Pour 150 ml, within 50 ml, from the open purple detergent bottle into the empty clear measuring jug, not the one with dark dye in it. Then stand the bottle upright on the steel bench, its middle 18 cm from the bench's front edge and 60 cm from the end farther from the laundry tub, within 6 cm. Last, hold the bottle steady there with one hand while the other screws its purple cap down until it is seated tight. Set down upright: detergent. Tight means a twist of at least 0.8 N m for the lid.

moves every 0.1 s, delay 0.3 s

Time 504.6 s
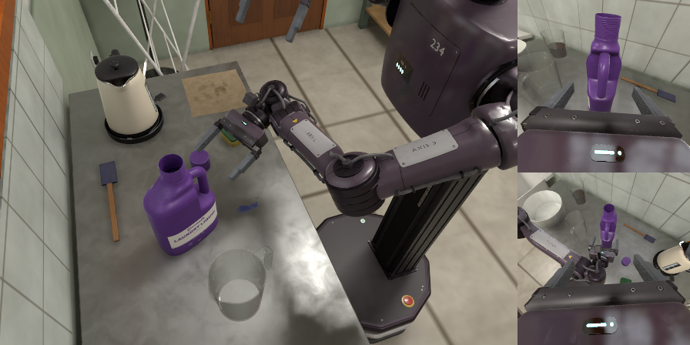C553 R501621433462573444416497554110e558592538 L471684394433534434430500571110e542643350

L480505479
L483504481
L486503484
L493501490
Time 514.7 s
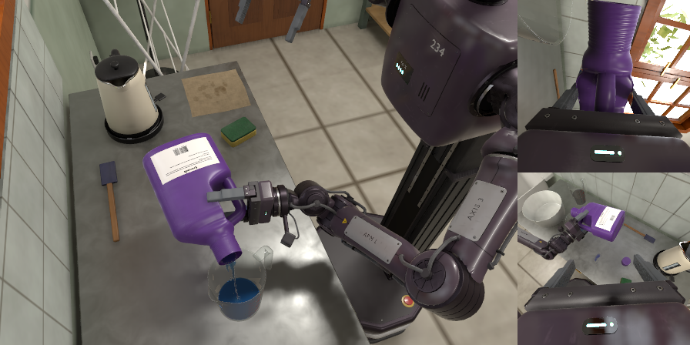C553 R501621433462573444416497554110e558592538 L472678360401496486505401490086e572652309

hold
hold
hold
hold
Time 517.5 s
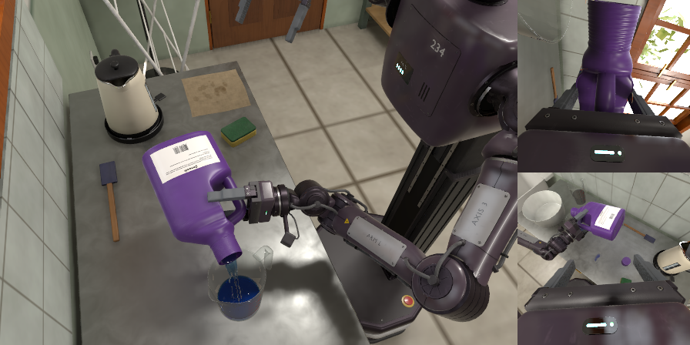C553 R501621433462573444416497554110e558592538 L472677360401495486507401487086e575655309

R497536500493493492500e486566491 L501504502485500493500
R497536501494494492497e502543495 L502502500486500493500
R497534501494495493500e509527498 L503501499486500493500
R496534501495495493497e507516499 L503501499486500494500
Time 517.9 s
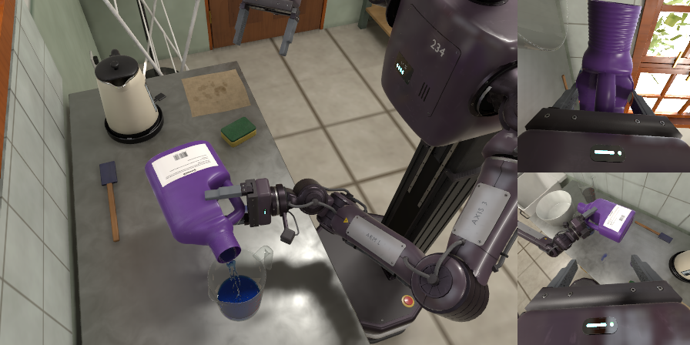C553 R498634433474570434412510545101e547618537 L471680361401503486496400507086e574654309

R494534501497494494500e502503500 L502501499486500494500
R491534500498494494500e496491501 L502500502486501495500
R489533500500494495500e489486499 L504498507486504497500
R488533500502495496496e483497493 L506498512487507498500
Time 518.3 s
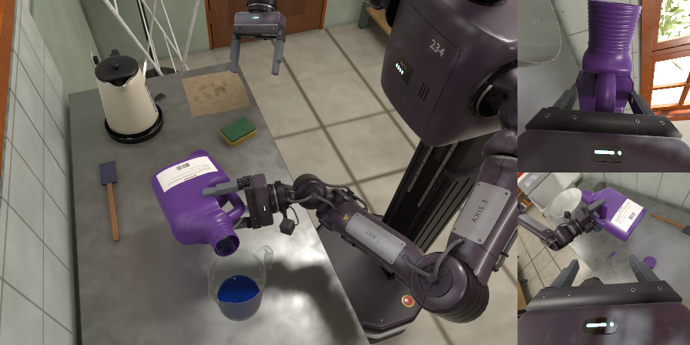C553 R496650433489566426410525536095e549634535 L472682361402512484483406531086e573651307

R487533500505496497500 L507496515487508499500
R487533499508495498500e472519479 L507496517487509500500e494491499
R485532498511495499500e469514476 L507495518487509500500
R483531498513496500500e467507474 L507496517486509500500
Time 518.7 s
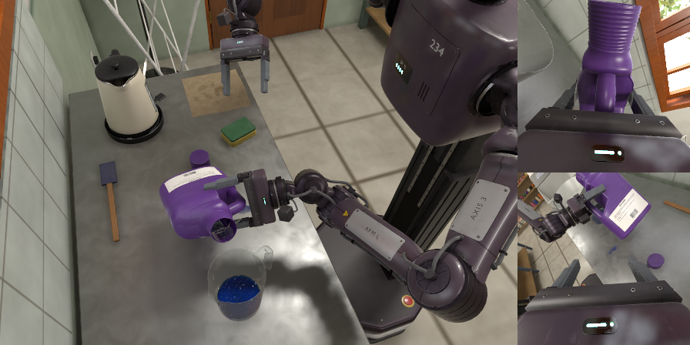C553 R490666433501566425410533527091e545632534 L473683364402517486479418554086e571648307

R482527498515496502500e468501474 L507497518487510500500
R482523498515496503500e469497474 L507496518487509500500
R483521498515497503500e471496473 L508496518486509499500
R483519498516497504500e473494472 L508496518487510499500
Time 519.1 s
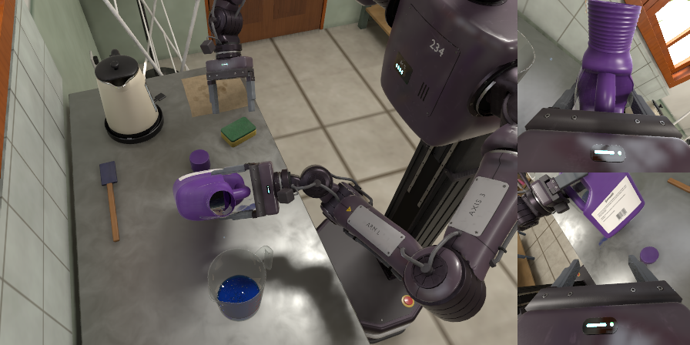C553 R482681433508576436408531525091e532637525 L475682372402517496486434574086e568645306

R483519498516497504500e475491472 L508497517487510499500
R483519498515498504500e475487471 L508497517487509500500
R483518499515497504500e477486470 L507496518487509500500
R483517499515497504500e478487467 L508497518486509499500
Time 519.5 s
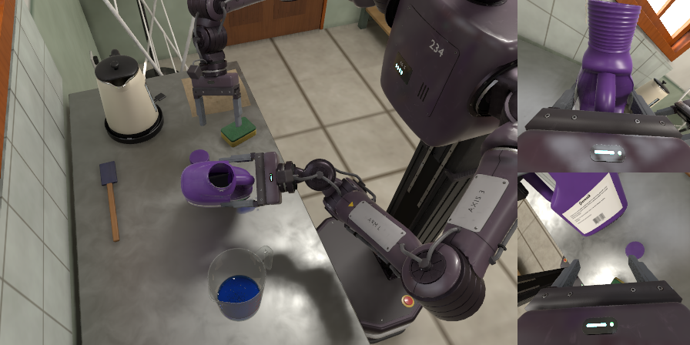C553 R473691432508589456406521526091e520635514 L478681380402520507496453588086e567641306

R483517499515497504500e479487464 L508497517486509499500
R483517499515497504500e481489461 L508497517487510499500
R484514499514498503500e486490463 L508498516487509499500
R488511499511498503500e489490468 L507499515488508499500
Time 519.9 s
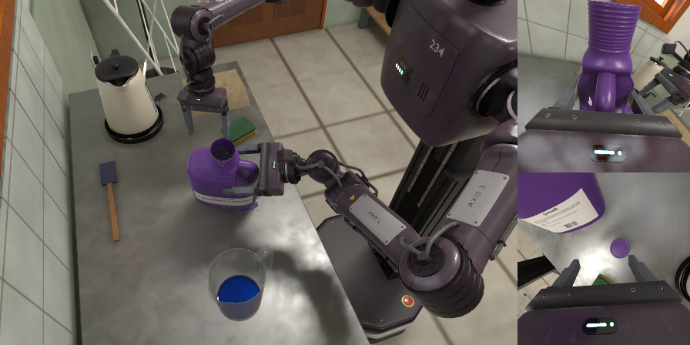C553 R465700432505597478404510525091e510629501 L480681388404525515508474596086e564636306

R494506500506499502500 L506507512491507499500
L505515507494504500500
L503518504
L502516502
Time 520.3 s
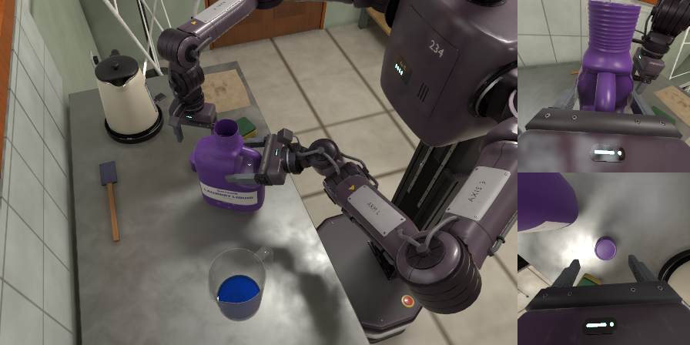C553 R457707431501600498403501522091e504624487 L483681396408532522521494597086e562632306

L502509500500500500500
hold
hold
L502500499
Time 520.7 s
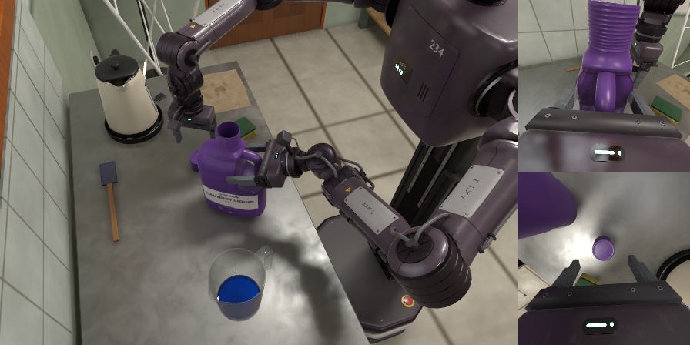C553 R456707432500600500403500522091e504624486 L484689398409533524525500597086e560635309

hold
R502499500
R503498499
hold
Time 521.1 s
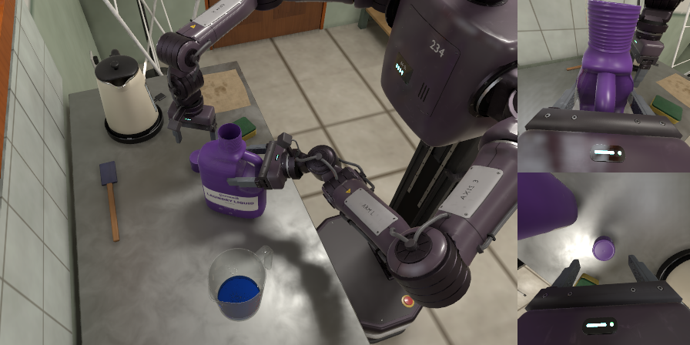C553 R456707432500600500403500522091e504624486 L484689398409533524525499597086e560635309

hold
hold
hold
hold
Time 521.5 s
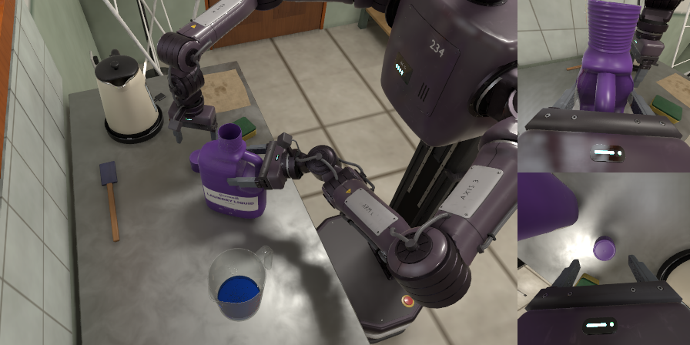C553 R457707431500600500403500522091e504624486 L484689398409533524525499597086e560635309

hold
hold
hold
hold
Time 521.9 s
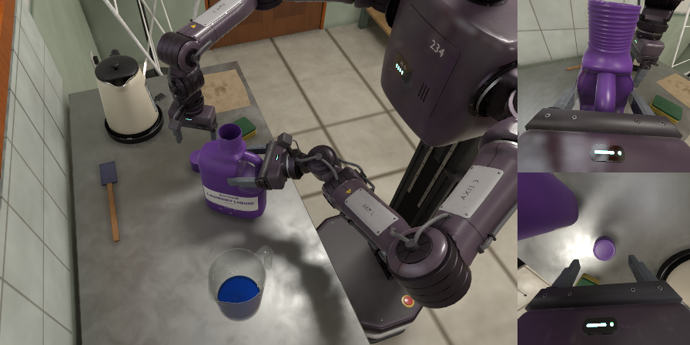C553 R457707431500600500403500522091e504624486 L484689398409533524525499597086e560635309

hold
hold
hold
hold
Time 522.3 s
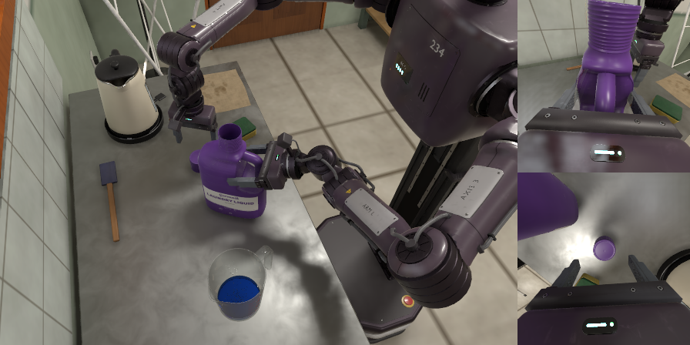C553 R457707431500600500403500522091e504624486 L484689398409533524525499597086e560635309

hold
R501509500e499500495
R501520500e498500492
R501525501e498501491
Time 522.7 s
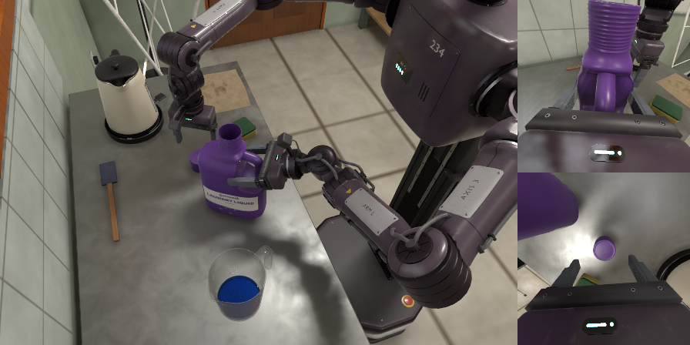C553 R457707431500600500403500522091e504624486 L484689398409533524525499597086e560635309

R501526500e499504491
R501527500
R500527501
R501523501
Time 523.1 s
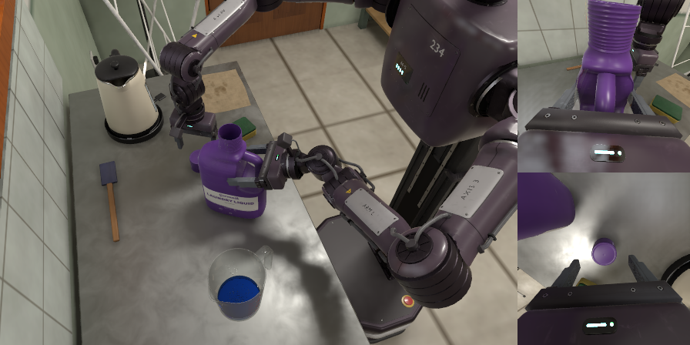C553 R457715432500600500403500522091e503624484 L484689398409533524525499597086e560635309

R501516500
R501508500
hold
hold
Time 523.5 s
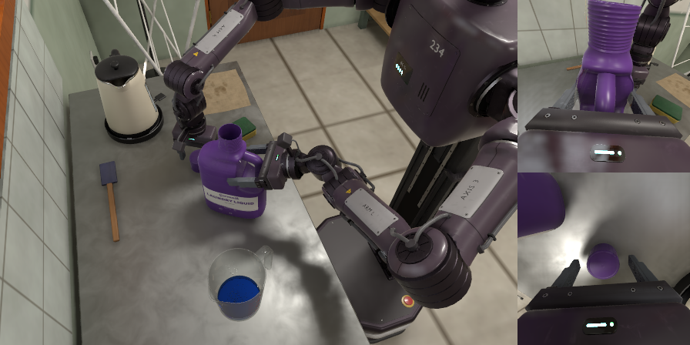C553 R456726432501600500403501522091e503628481 L484689398409533524525499597086e560635309

R502499500500500500460
R502499500500500500460
R502499500500500500460
R501499500500500500460
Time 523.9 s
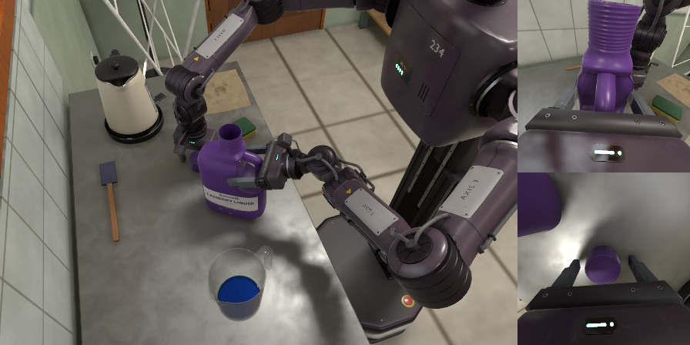C553 R456729432500600500403500522091e504629481 L484689398409533524525499597086e560635309

R501499500500500500469
hold
hold
hold
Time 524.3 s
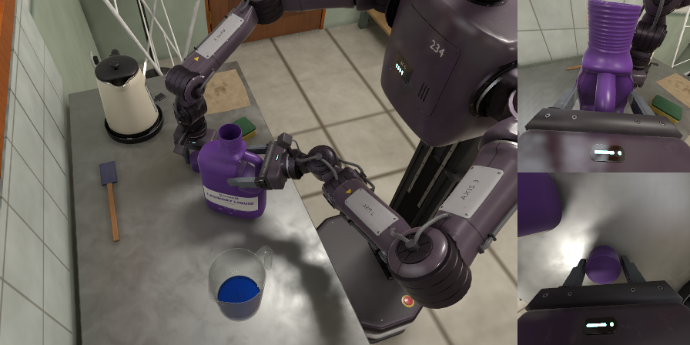C553 R456729432500600500403500522057e504629481 L484689398409533524525499597086e560635309

hold
hold
R501486500
R501471500
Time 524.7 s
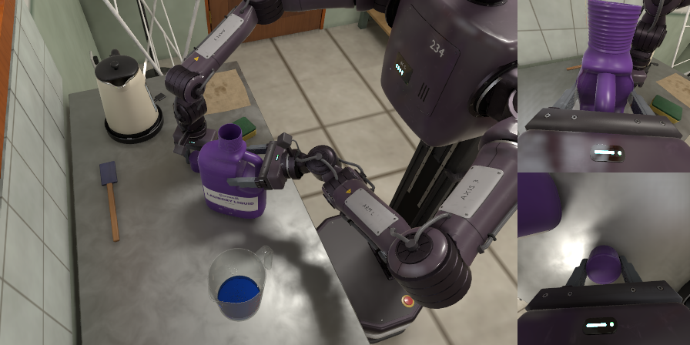C553 R456729432500600500403501522057e504629481 L484689398409533524525499597086e560635309

R501459500500499501500e496477504
R502452499500497500500e497465503
R504447496500492500500e497458498 Le500501500
R505446494501486500500e499456494
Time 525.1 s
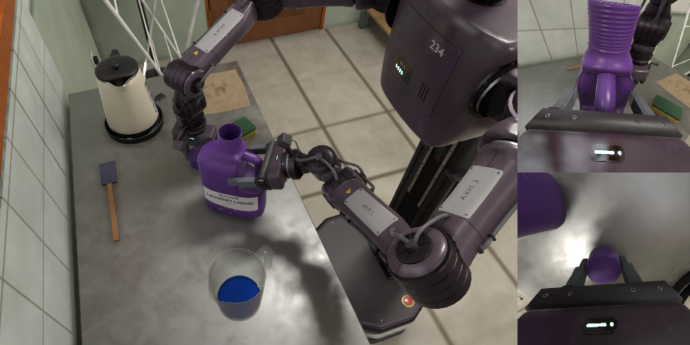C553 R456723432500600500403500522057e503627482 L484689398409533524525499597086e560635309

R505446491501480500500e502452490
R506447489500476499500e505454489
R507447489500475499500e507458487
R507448488500474500500e509461486
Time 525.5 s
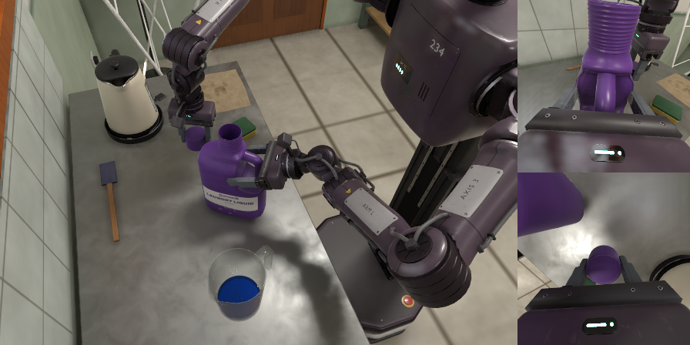C553 R457700430499600500400499510057e503609485 L484689398409533524525499597086e560635309

R509451487500474500500e511463484
R511453485501473500500e512466482
R514459481501473500500e513468479
R518467477500473499500e513473479
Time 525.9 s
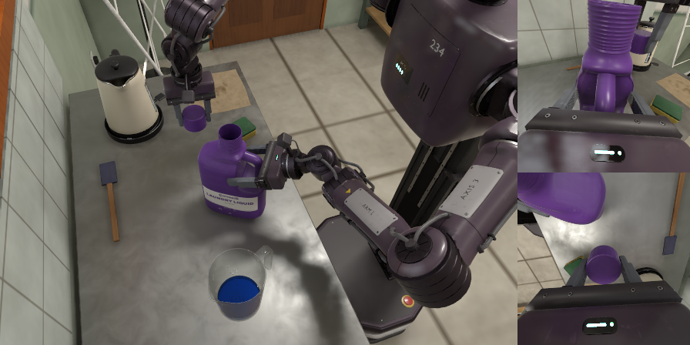C553 R459677425500600500404499471057e506589481 L484689398409534524525499597086e560635309

R522473474500473499500
R525478472500473500500
R525482472500475500500e512483479
R523484474500477500500e514482477
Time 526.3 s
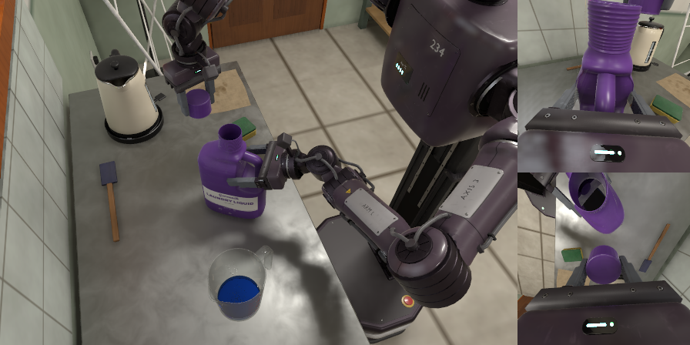C553 R465659417500600500424500435057e513574474 L484689398409533524525499597086e560635309

R518487479500481500500
R513491486500487500500
R507495493500494500500
hold
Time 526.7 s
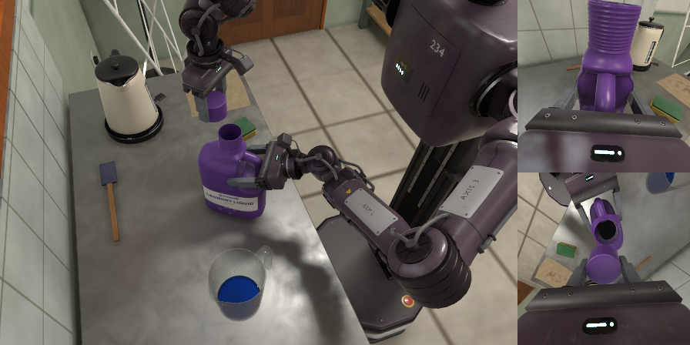C553 R475650404500600501455500411057e519565466 L484689398409533524525499597086e560635309

hold
hold
hold
hold
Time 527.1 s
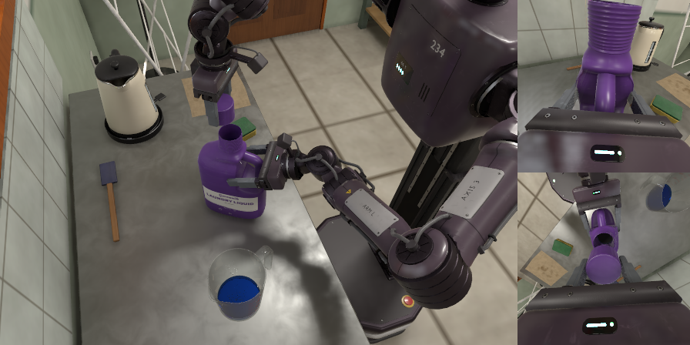C553 R478648400500600501467501406057e520564463 L484689398409534524525499597086e560635309

hold
hold
hold
R506506499
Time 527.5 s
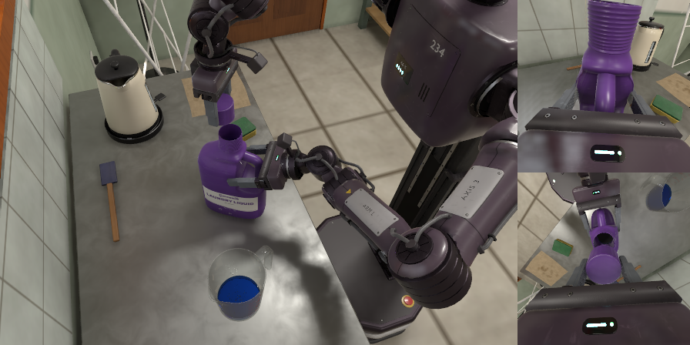C553 R478648400500600501466501406057e520564463 L484689398409534524525499597086e560635309

R511513497
R511515496
R509514497499500499500
R506512499
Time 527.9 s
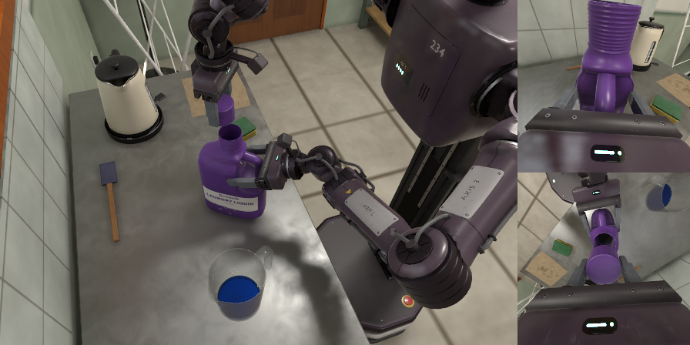C553 R479649400500600501466501406057e520564463 L484689398409534524525499597086e560635309

R504510500
R502509500
R501508500
R501505501
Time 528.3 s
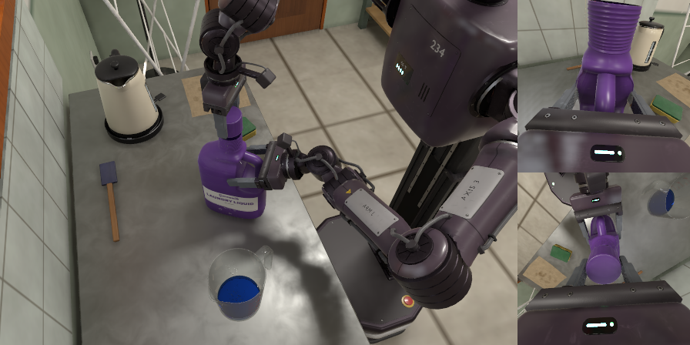C553 R483656398501600500466500406057e518567464 L484689398409534524525499597086e560635309

hold
hold
hold
R501504500
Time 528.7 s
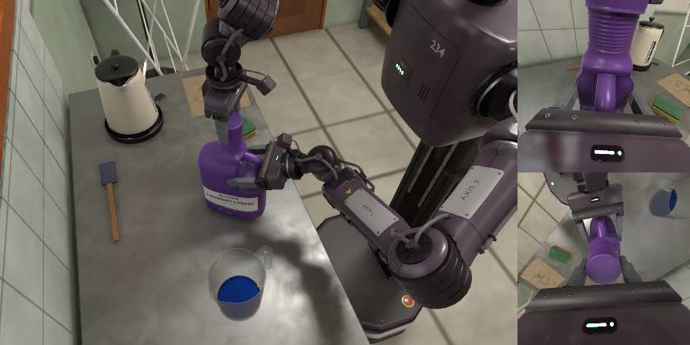C553 R483659398501600500466500406057e516568464 L484689398409534524525499597086e560635309

R501508500
R502511501
R502511501
R501510501
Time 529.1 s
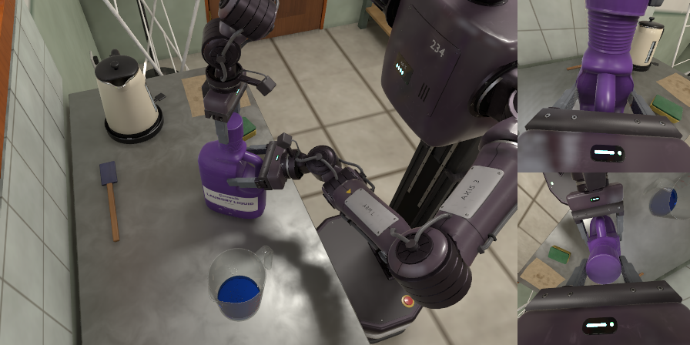C553 R483660398501600500466500406057e516569464 L484689398409534524525499597086e560635309

R501509501500501501500
R502506500500511501500
R501501501500523500500
R501500501500535500500
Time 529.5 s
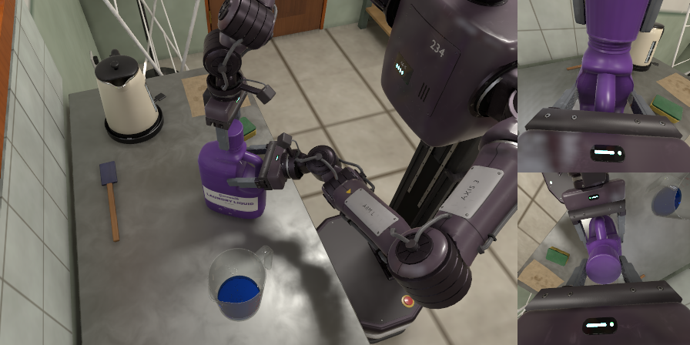C553 R483665398501600500466500406057e514571464 L484689398409534524525500597086e560635309

R501500501500545500500
R501500501500549500500
R501500501500549500500
R501500501500549500500e497506500
